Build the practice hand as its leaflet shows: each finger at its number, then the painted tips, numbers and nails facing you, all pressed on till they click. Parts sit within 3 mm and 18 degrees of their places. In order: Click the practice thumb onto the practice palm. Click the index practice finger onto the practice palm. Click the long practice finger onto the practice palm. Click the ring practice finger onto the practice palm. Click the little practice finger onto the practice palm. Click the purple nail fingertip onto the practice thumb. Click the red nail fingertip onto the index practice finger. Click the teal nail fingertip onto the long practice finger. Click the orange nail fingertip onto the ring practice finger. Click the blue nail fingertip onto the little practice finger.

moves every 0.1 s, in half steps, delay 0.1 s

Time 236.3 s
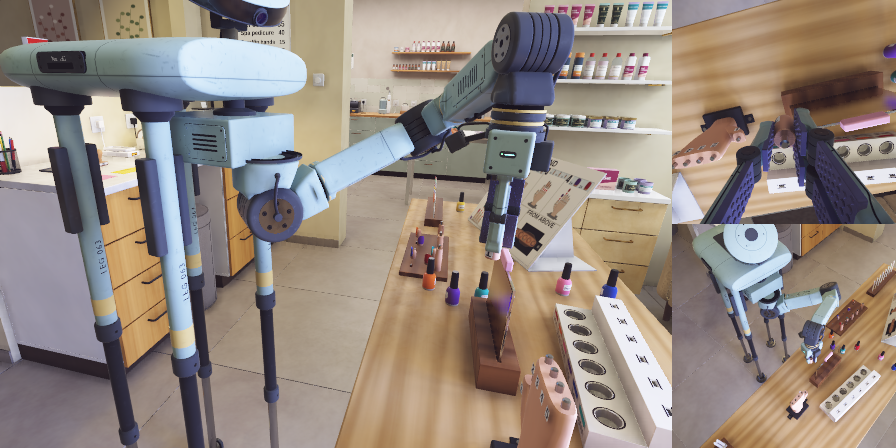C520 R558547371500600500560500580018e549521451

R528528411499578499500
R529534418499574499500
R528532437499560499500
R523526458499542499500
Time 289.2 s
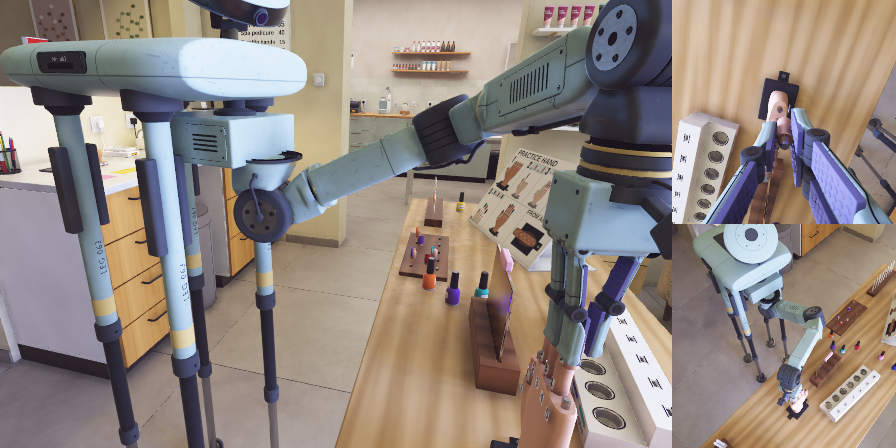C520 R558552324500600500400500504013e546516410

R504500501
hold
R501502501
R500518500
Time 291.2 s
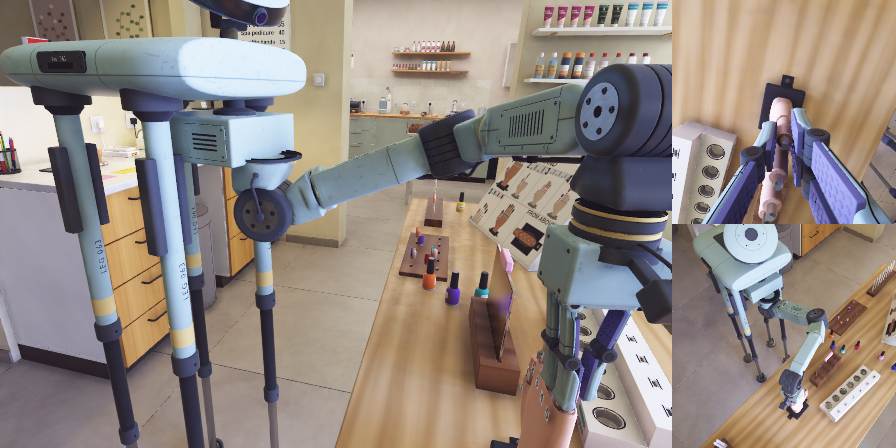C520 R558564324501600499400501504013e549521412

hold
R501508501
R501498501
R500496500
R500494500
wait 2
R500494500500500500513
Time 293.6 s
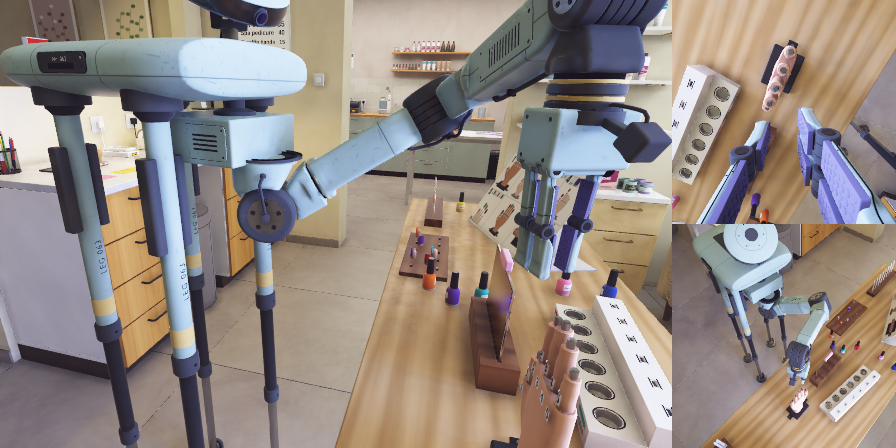C520 R557540348501600500402501481026e545509433

R496524610501476501500e504522610
R496526610501474501500e491516612
R496528607501474501500
R497532609503476503500
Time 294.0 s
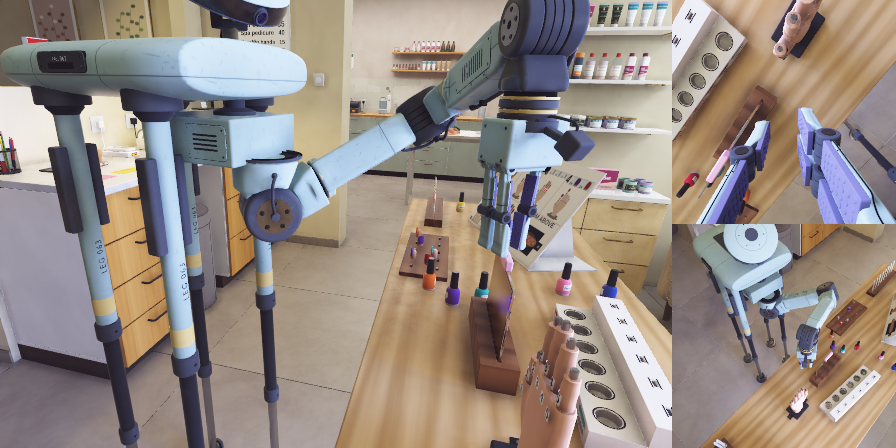C520 R556545371501600499407501463026e544513456

R499532610503476503500
R497532606501476501500
R499534607501474501500
R500534606501476501500
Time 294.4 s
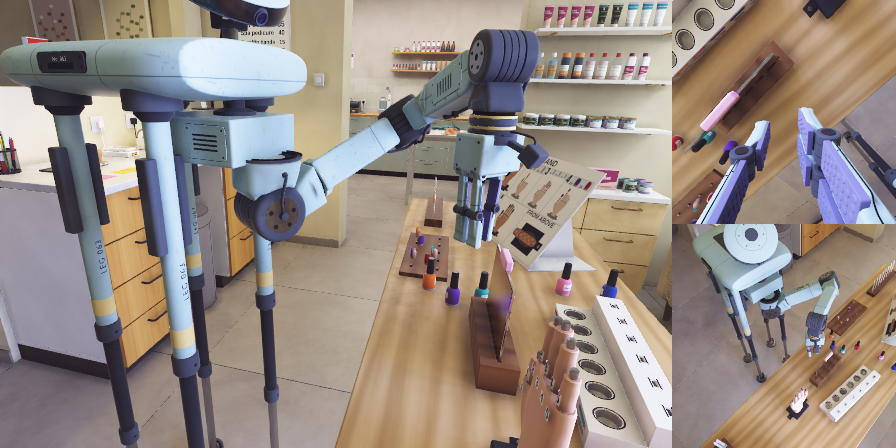C520 R555552394501600500415501447026e536519478

R501536605501476501500
R503538603501476501503
R503540603500476500500e428524581
R504542605500474500500e413508577
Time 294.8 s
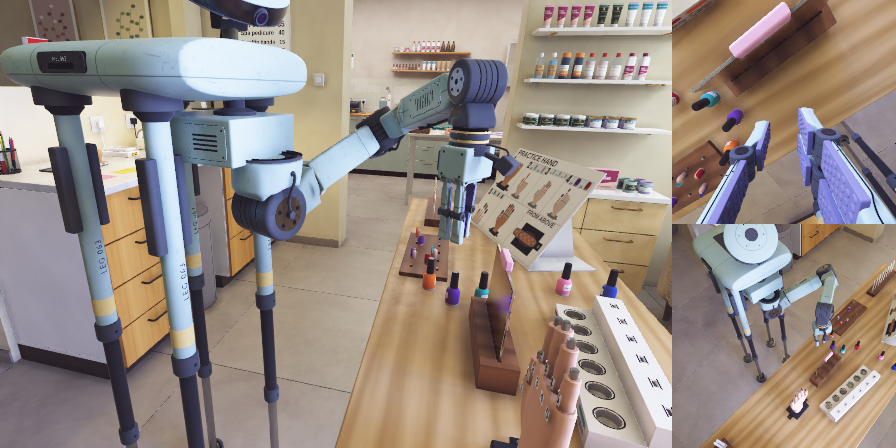C520 R555560417501600500426500432029e523526497

R504542602501474501500e417514567
R506542600501476501500e424524557
R510542605501476501500e413508551
R510540605500476500500e413504543
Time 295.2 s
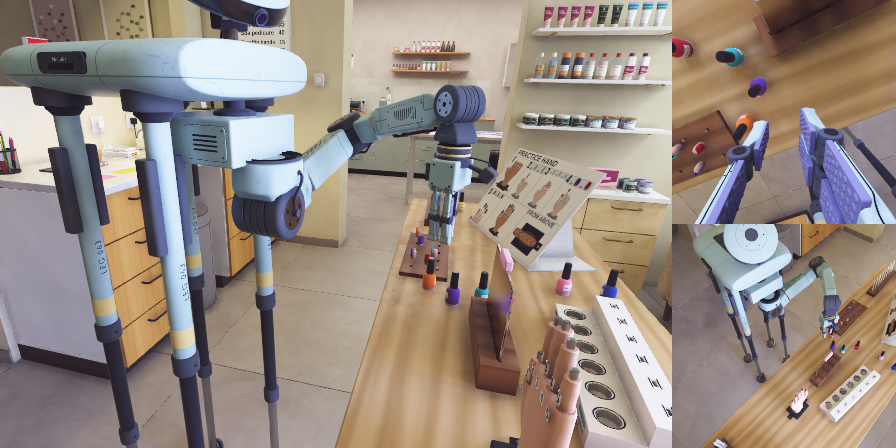C520 R556569439500600500440500420029e504529510

R508536603501476499500
R510536605500474500500
R511534606501474501500
R511532606503476500500
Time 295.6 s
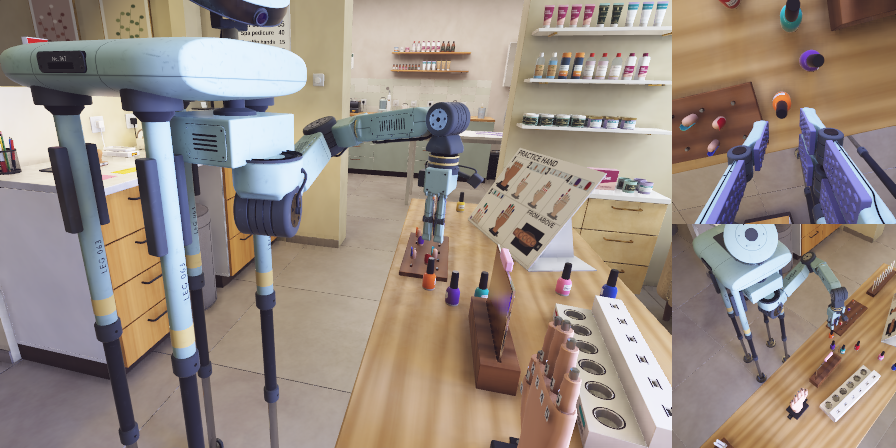C520 R558577462499600499456499410029e489534517

R513530605501476499500e445504512
R514530606501474499500e445488506
R513528605501476499500e458494505
R513528605501476499500
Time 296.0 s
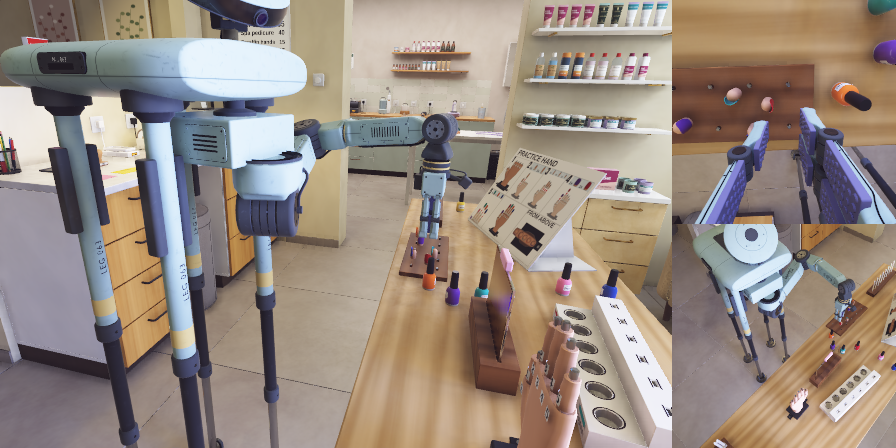C520 R561583484500600500473499404029e478534519

R514528606501476499500
R516528605501476501500
R514526603501476501500
R512522589501478499500
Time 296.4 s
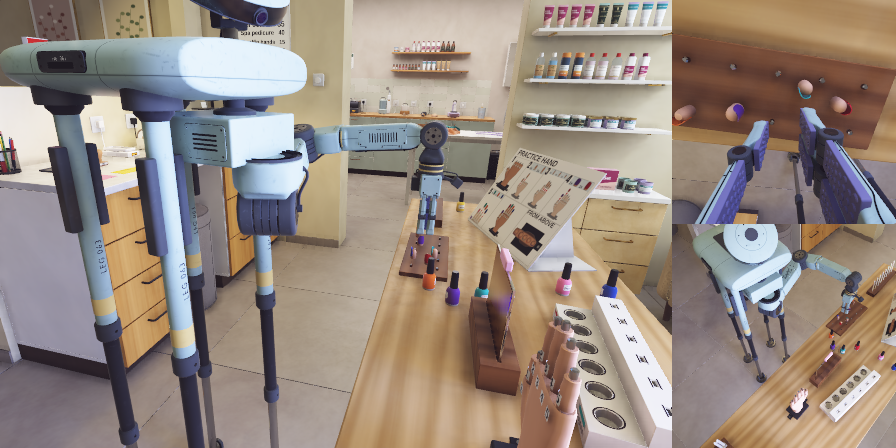C520 R563589507499600499491499400029e475538521

R509516569501482499500
R508510543501490499500
R504504518
hold
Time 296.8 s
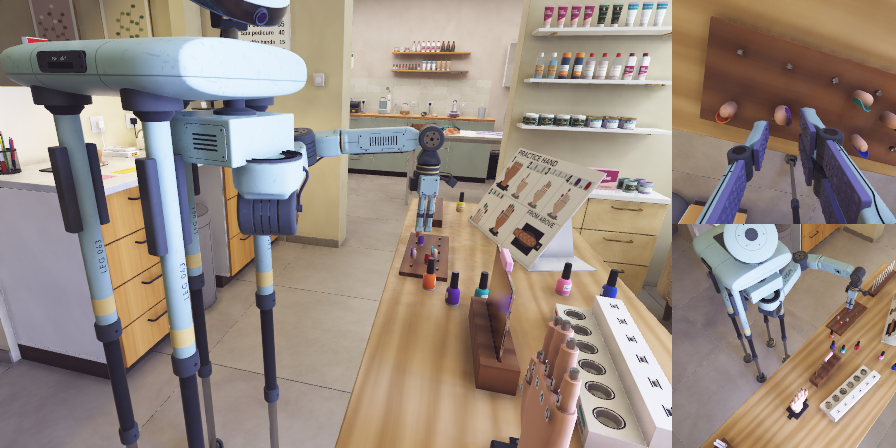C520 R565592518500600499500499400029e475540521

hold
hold
R501520499500502500500
R500540500500504500500
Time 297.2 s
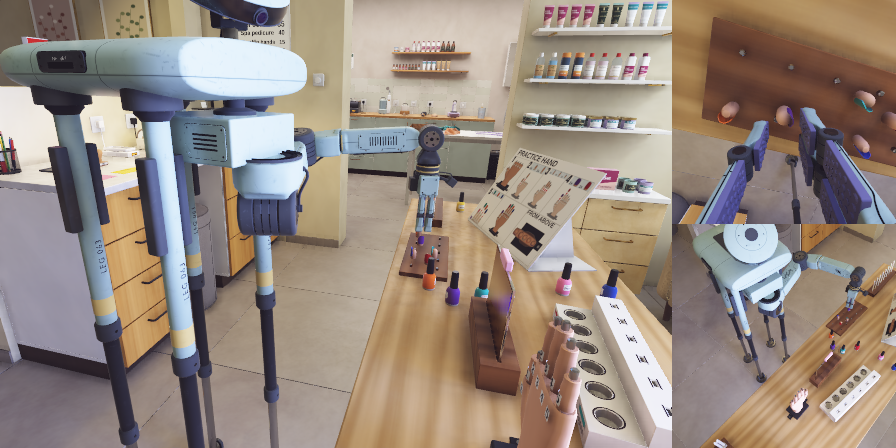C520 R565593517500600500499500400029e475540521

R500548500500504500500
R499542499
R500526500
R500508500
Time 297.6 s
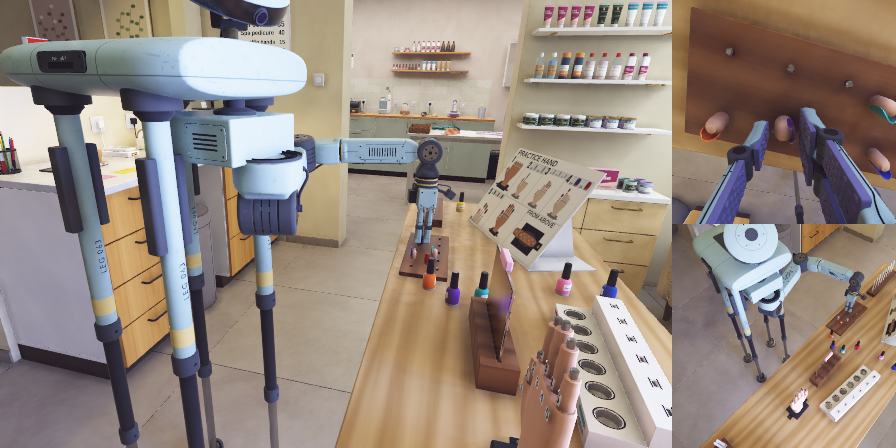C520 R565602518500600500497500400029e474544522

hold
R500500500500500500471
R500500500
hold
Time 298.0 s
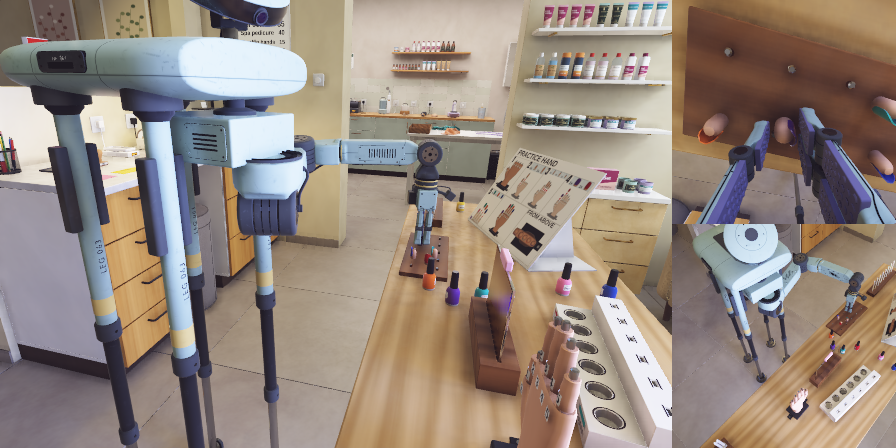C520 R565602518500600500497500400021e474544522

hold
hold
hold
hold
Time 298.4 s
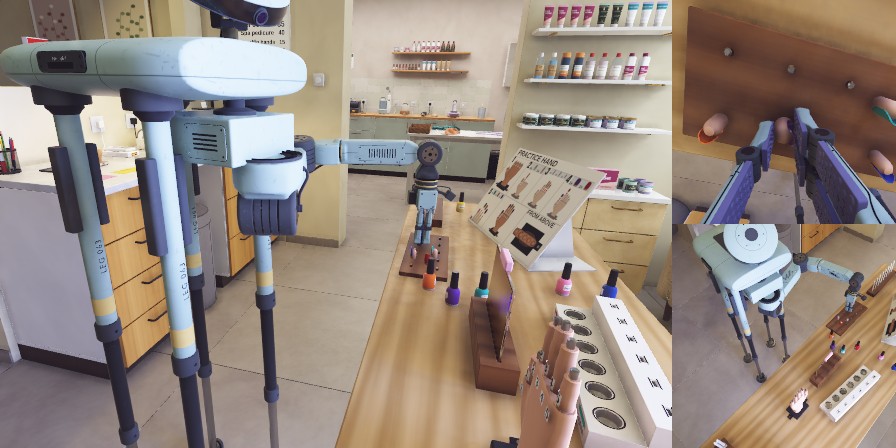C520 R565602517500600500497500400018e474544522

hold
R500480500
R500456497500502500500
R500434486500512500500
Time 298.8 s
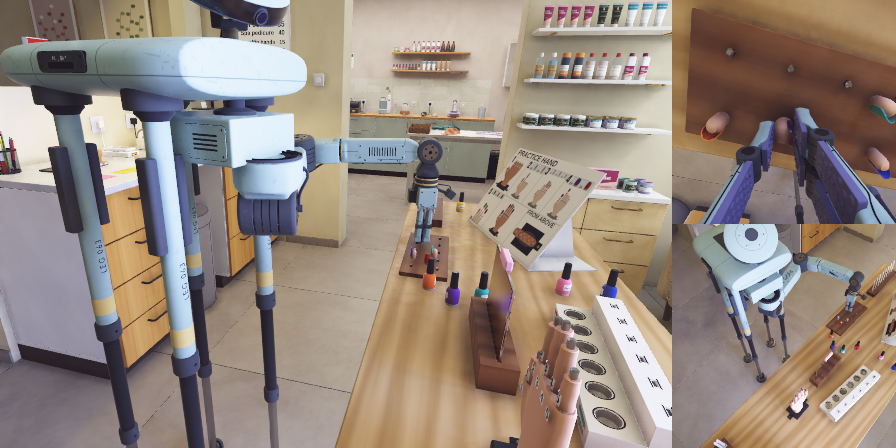C520 R565597517500600500497500400018e474542521

R499428467500522500500
R498432441501530501500
R497442417501534501500
R497452400500538500500
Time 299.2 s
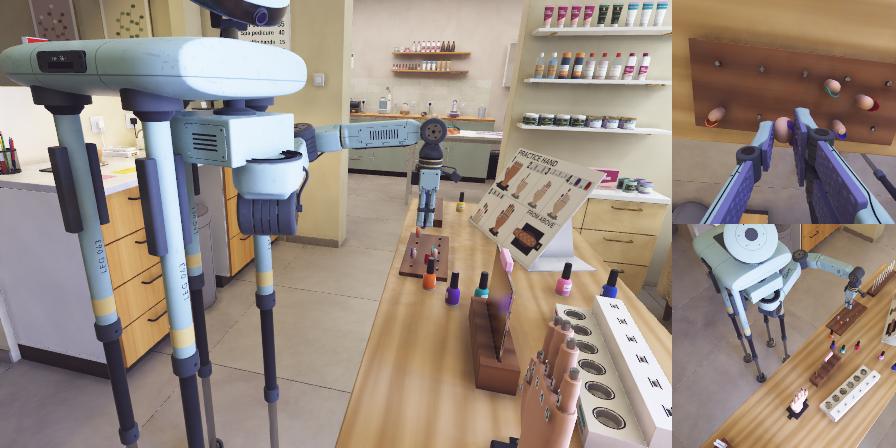C520 R564583505500600501476501403018e476535520

R497462394499536501500
R497470394499534501500
R496472390497536500500
R492472391497536500500
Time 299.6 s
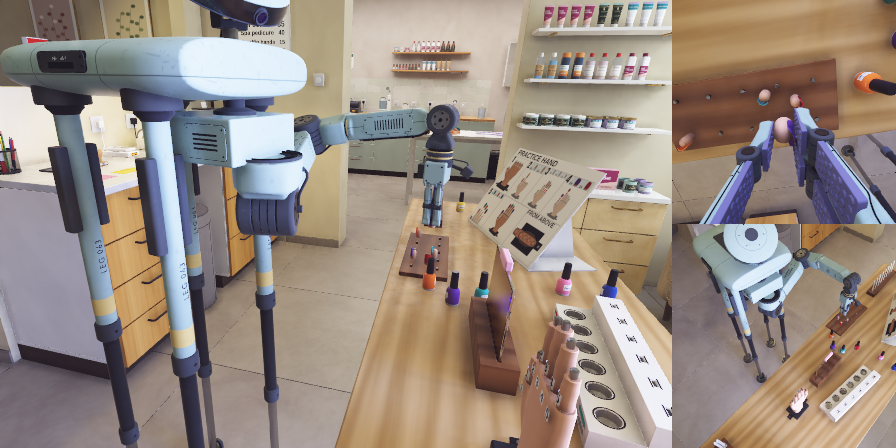C520 R564576483500600501451501413018e482531518

R490470392499536501500
R489470391499536501500
R489472391499536501500
R489472394500536500500
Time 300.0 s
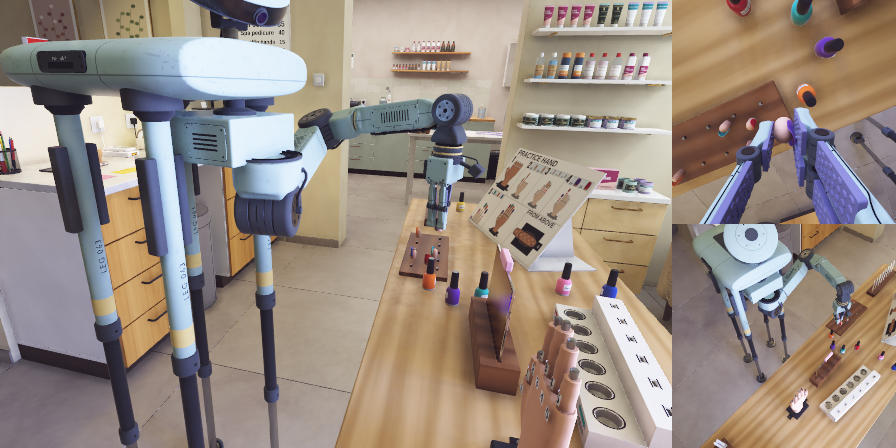C520 R561570460500600501430500428018e492526514

R486468391499536499500
R484468392497536500500
R486468394499536501500
R486468391499536501500
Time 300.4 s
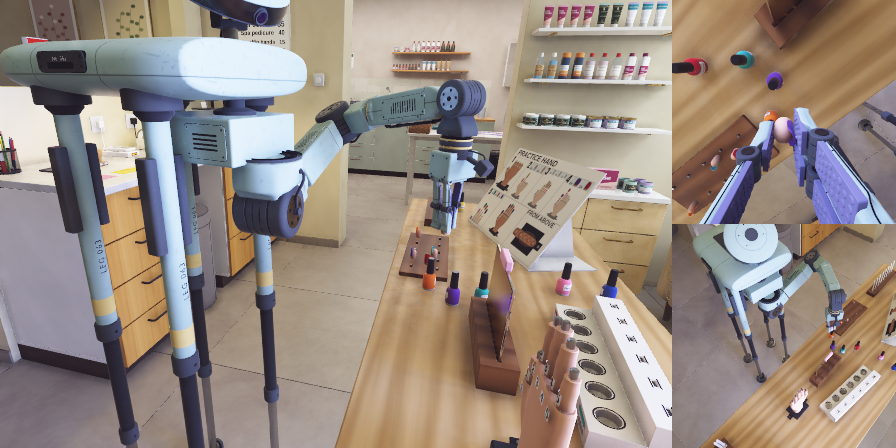C520 R559563437500600501414501450018e505521507

R484470392499536501500e577490447
R486470397497534500500e584506443
R489472394499536499500e583500433
R490472392500536500500e573484423
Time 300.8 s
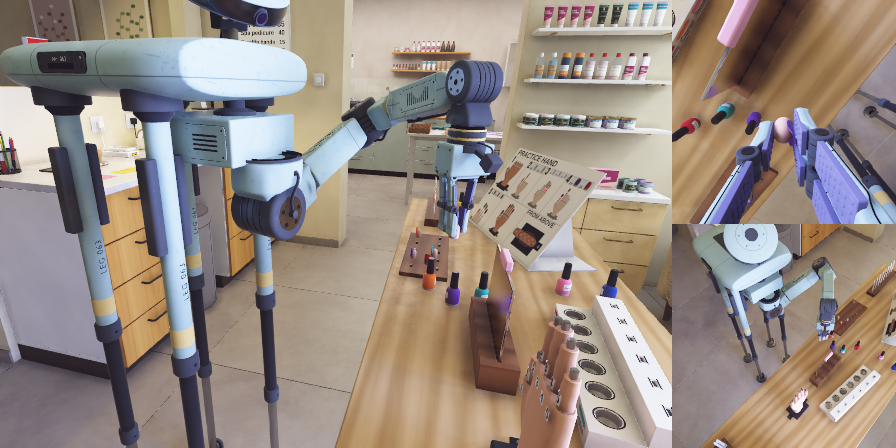C520 R556556413500600500403500474018e523519494

R493474392500536500500
R496476392497534500500
R500480391497534500500
R507484390499536499500
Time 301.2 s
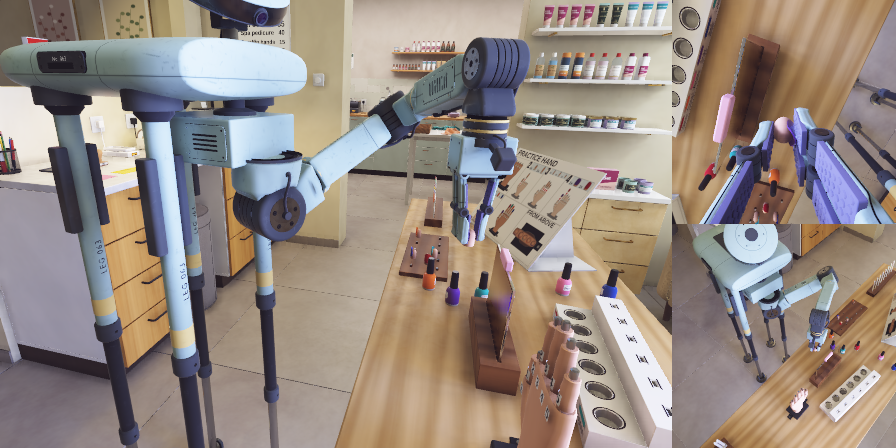C520 R555551390500600500400500501018e536514474

R516488390499536499500
R521494390499536499500
R526502391499536499500
R525508394499534499500
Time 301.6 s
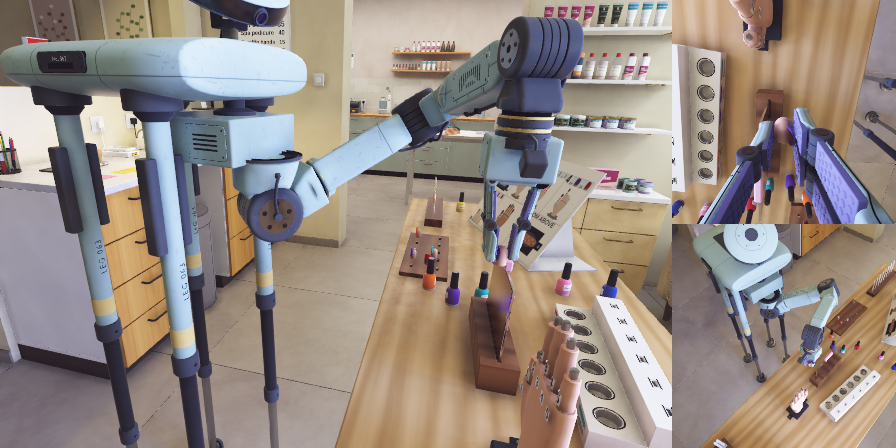C520 R559549366500600501404499528018e546514451

R525512400499532499500
R522512417499528499500
R518510444499520499500
R510506473
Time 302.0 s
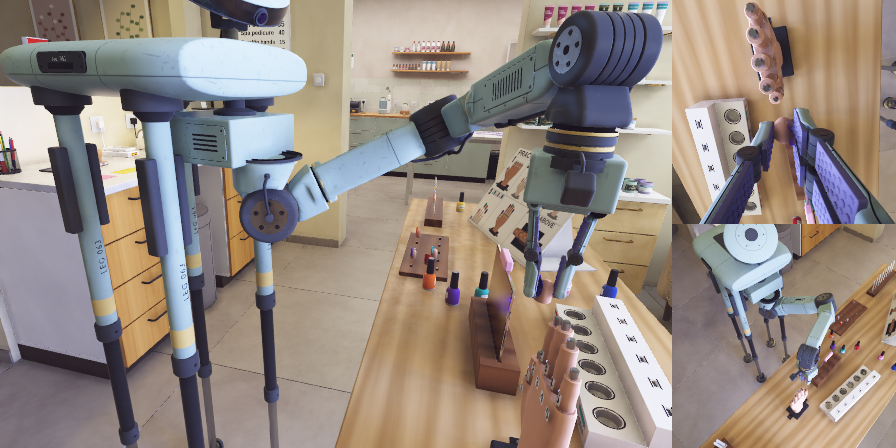C520 R564551348499600501411499546018e549516433

hold
R501502501499500499500
hold
R500502500
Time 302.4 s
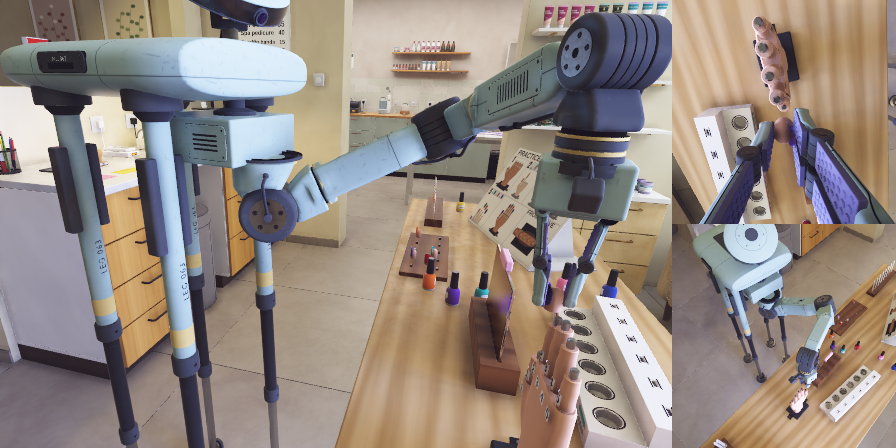C520 R564552347500600500412500547018e549517433

R500516500
R501532501
R501548501
R500554500
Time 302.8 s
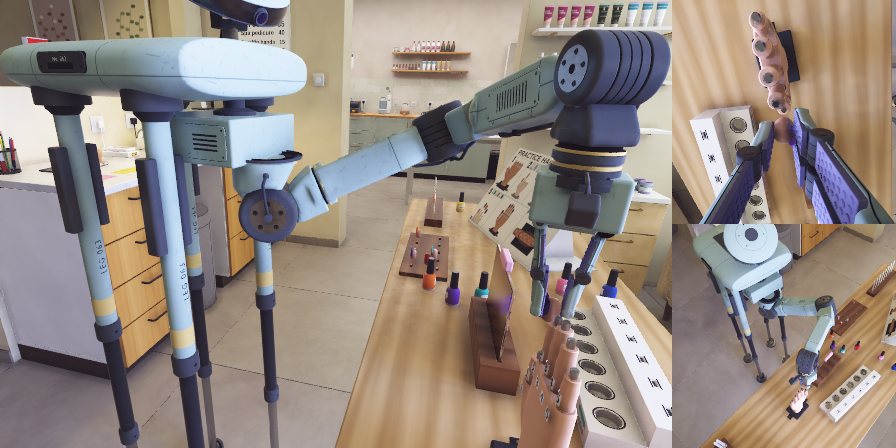C520 R564558347500600500412500547018e551519434

R500548500
R500538500
R500528500
R500518500
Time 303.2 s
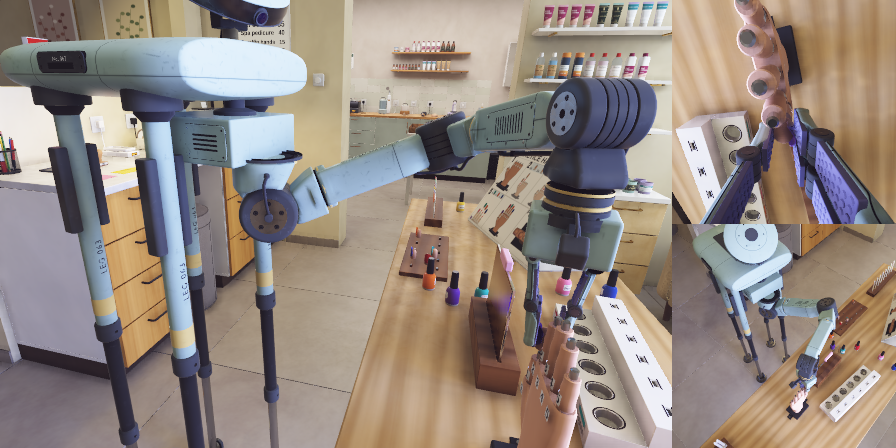C520 R564567348500600500412500547018e552523435

R500508500
hold
hold
R501510501
R501516501
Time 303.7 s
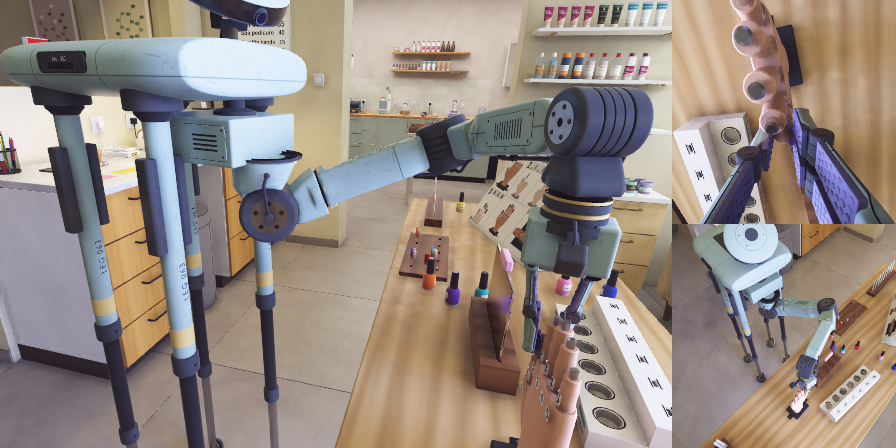C520 R564568347500600500412500547018e552524435

R500522500
R500524500
hold
hold
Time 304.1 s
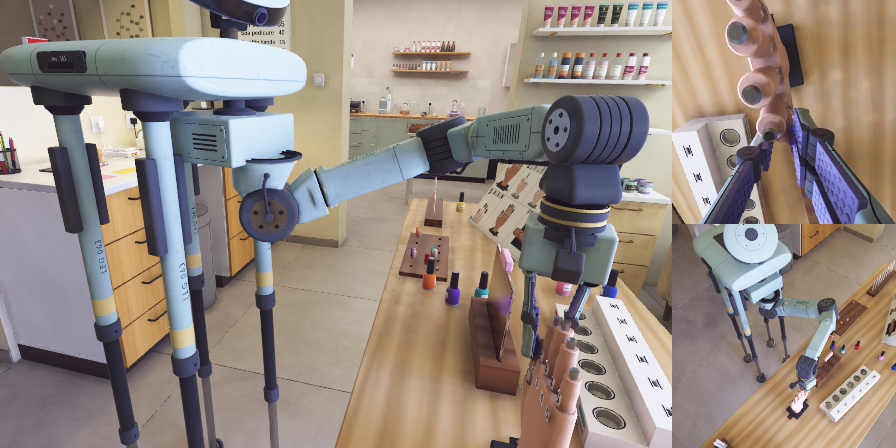C520 R564569347501600500412501547018e553525436

R501506501
R501498501
hold
hold
R500498500500500500511
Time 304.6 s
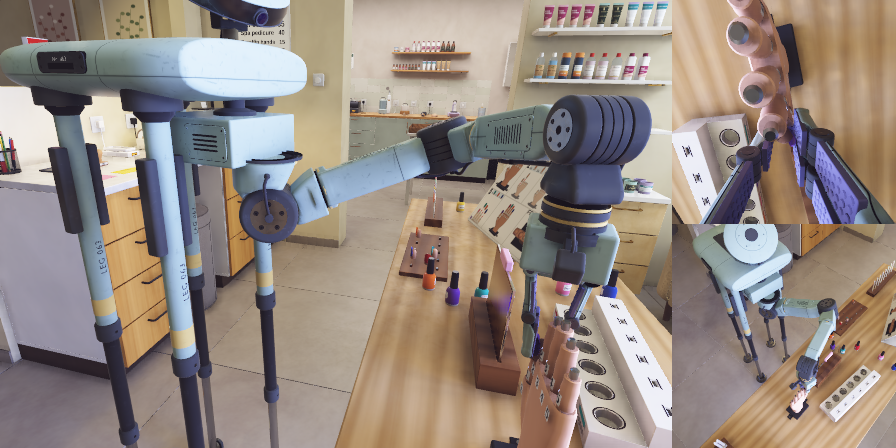C520 R564569347500600500412500547018e553525436

hold
hold
hold
R500500500
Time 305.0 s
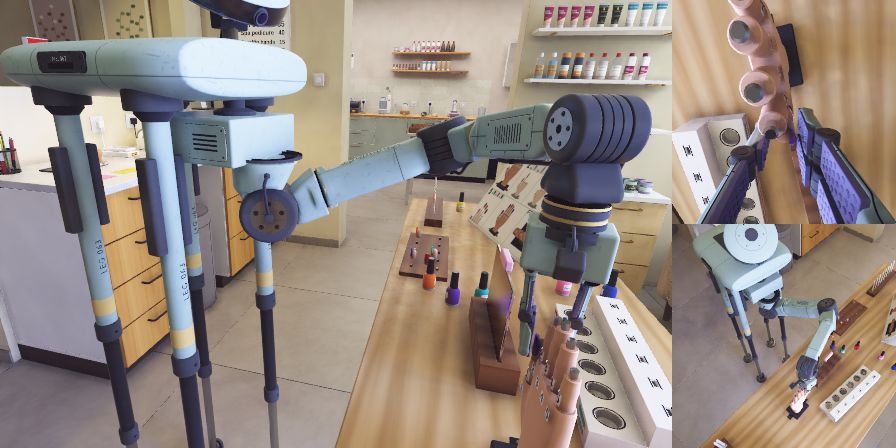C520 R564569348500600500412500547029e553524436

hold
R500482500
R500454500
R500426500
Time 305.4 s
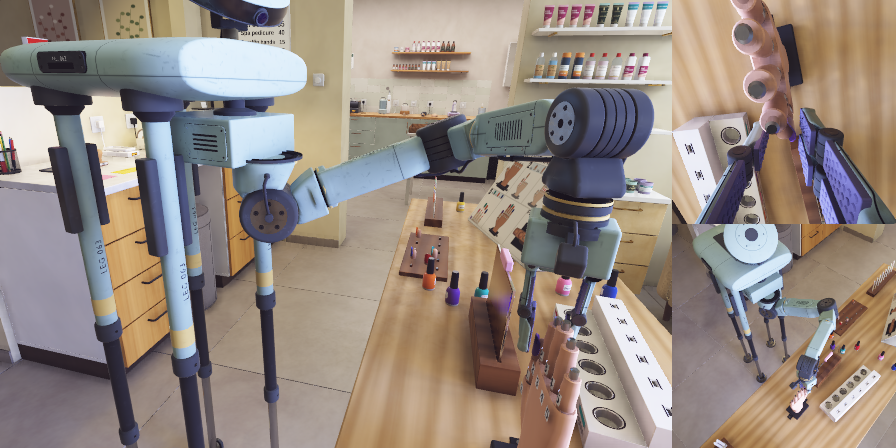C520 R564565348500600500412500547029e552522435

R500406500
R498404513500494500500
R495412535500482500500
R492430564500474500500
